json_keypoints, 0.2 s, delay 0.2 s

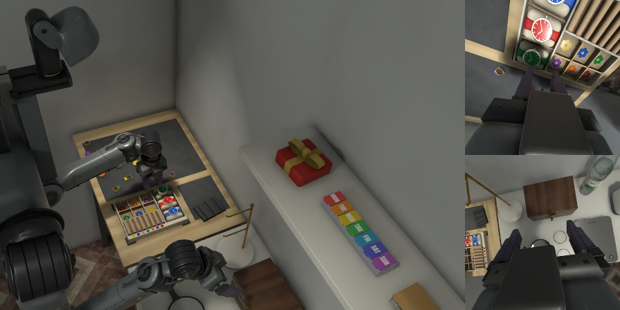R 441 -270 283, 59 0 -81, 0 -100 0, 94. L 439 257 63, 0 -1 -100, -98 -18 0, 38. Base. Camera 86 -762 1382, 38 57 -73, 88 -46 10
{"right": {"points": [370.7, -270.3, 380.4, 440.9, -213.0, 283.2, 441.2, -327.0, 283.0]}, "left": {"points": [438.7, 257.6, 182.9, 410.2, 251.6, 62.9, 467.5, 262.4, 62.9]}, "base": [0.0, 0.0, 0.000]}

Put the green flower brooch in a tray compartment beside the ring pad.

{"right": {"points": [370.6, -270.1, 380.1, 440.7, -212.8, 282.9, 441.0, -326.8, 282.8]}, "left": {"points": [396.8, 363.7, 182.0, 370.0, 351.4, 62.0, 423.4, 375.0, 61.9]}, "base": [0.0, 0.2, 0.000]}
